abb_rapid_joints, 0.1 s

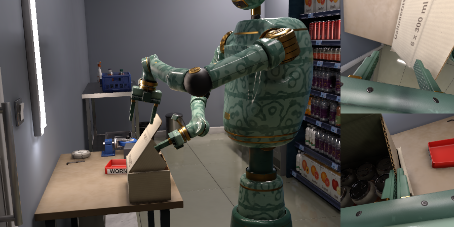R joints 27 41 -87 108 -15 -88 132, 408 -184 952, 92 -6 -39, -8 -100 -4, 3. L joints 71 9 -74 87 94 -114 16, 485 -13 1117, 23 -6 -97, -97 4 -24, 70. Torso joints 499. Base. Camera 651 1542 1417, -17 -97 -18, -98 18 -4
T_ROB_R: MoveAbsJ [27.3,41.2,-86.6,108.2,-15.0,-88.3,132.4], vmax, fine, tool0;
T_ROB_R: g_MoveTo 3.1;
T_ROB_L: MoveAbsJ [71.2,9.1,-74.3,86.8,94.3,-113.8,16.3], vmax, fine, tool0;
T_ROB_L: g_MoveTo 69.7;
Set_torso [499.0];
Set_base [0.0,0.0,0.0];

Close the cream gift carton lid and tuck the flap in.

T_ROB_R: MoveAbsJ [27.4,41.2,-86.5,108.3,-13.9,-87.8,132.0], vmax, fine, tool0;
T_ROB_R: g_MoveTo 0.3;
T_ROB_L: MoveAbsJ [71.9,4.9,-77.0,87.0,93.9,-116.3,22.5], vmax, fine, tool0;
